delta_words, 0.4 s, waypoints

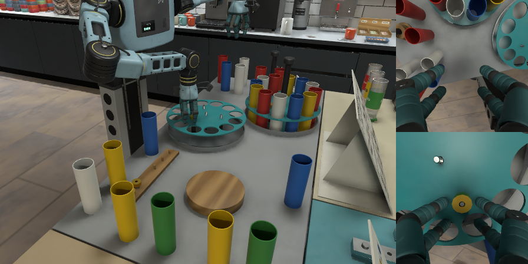R -33 507 1006, 0 100 0, 18 0 -98, 37, tips 19 -27 131, 19 27 131, -19 27 131, -19 -26 131. L 170 262 1322, 0 100 0, -61 0 -79, 50, tips 19 33 131, 19 -33 131, -19 -33 131, -19 33 131. Base. Camera 593, 0 50 87, 100 0 0

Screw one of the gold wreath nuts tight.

R right 8 near 13 ccw 46 open 1m500500500r500500500 L right 0 open 1t500500500i500500500m500500499r500500500 B500500500
